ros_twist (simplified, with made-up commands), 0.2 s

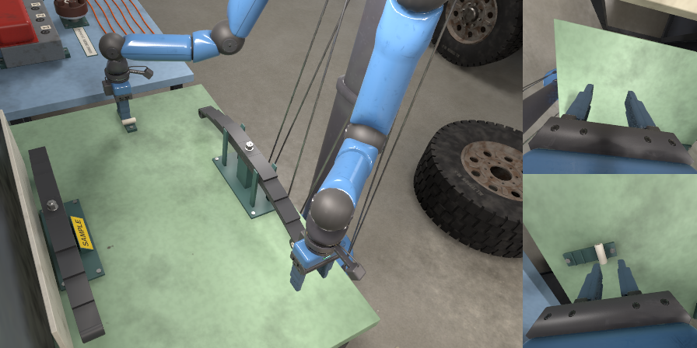R 507 -373 915, 0 1 -100, 6 100 1, 30. L 350 411 992, 0 1 -100, 100 0 0, 58. Base. Camera 747 729 1775, -41 -57 -71, -86 50 10

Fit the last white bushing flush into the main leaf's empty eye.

right_twist: {linear: {x: 0.015, y: -0.078, z: -0.072}, angular: {x: -0.02, y: 0.01, z: 0.12}}
right_gripper: {position: 0.030}
left_twist: {linear: {x: 0.000, y: 0.000, z: 0.000}, angular: {x: 0.00, y: 0.00, z: 0.00}}
left_gripper: {position: 0.058}
cmd_vel: {linear: {x: 0.000, y: 0.000}, angular: {z: 0.00}}
